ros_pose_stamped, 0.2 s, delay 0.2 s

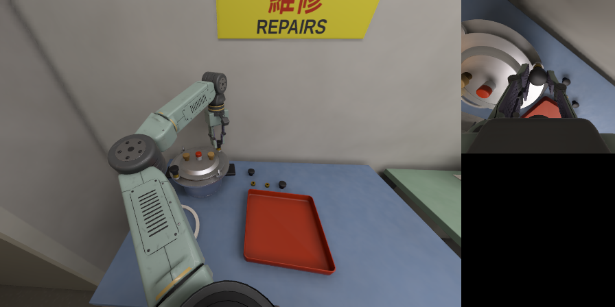R 828 24 180, 0 0 -100, 47 -88 0, 32. Base. Camera 242 -4 561, 79 -4 -61, -5 -100 0
pose: {position: {x: 0.8278, y: 0.0243, z: 0.1804}, orientation: {x: 0.970, y: 0.241, z: -0.002, w: 0.002}}
gripper: {position: 0.0319}
base: {forward: 0.0000, left: 0.0000, turn_left: 0.000}

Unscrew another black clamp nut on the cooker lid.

pose: {position: {x: 0.8278, y: 0.0246, z: 0.1804}, orientation: {x: 0.825, y: 0.564, z: -0.001, w: 0.001}}
gripper: {position: 0.0231}
base: {forward: -0.0001, left: 0.0000, turn_left: 0.000}
